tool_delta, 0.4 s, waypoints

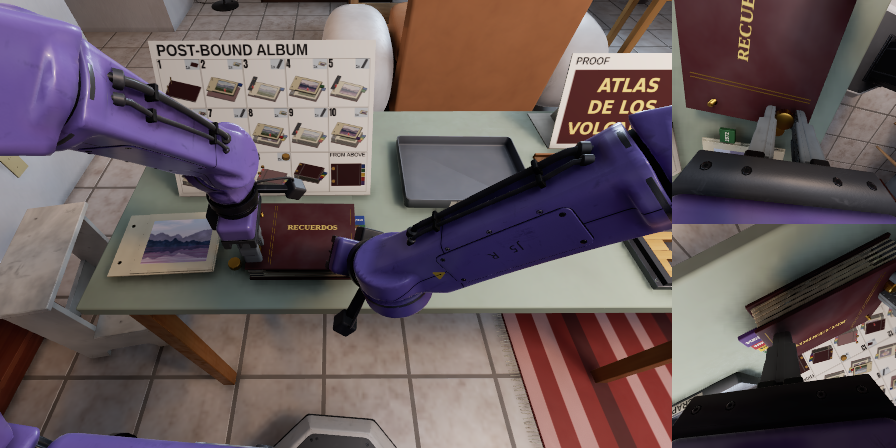R 17 482 299, -22 76 61, -95 -32 5, 0. L -144 485 309, 0 100 0, 6 0 -100, 23. Base. Head 4 53. Camera 545, 0 80 60, 100 0 0

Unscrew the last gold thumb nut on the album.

R501499503501502501500 L500499501500500499514 B500500500 E500500
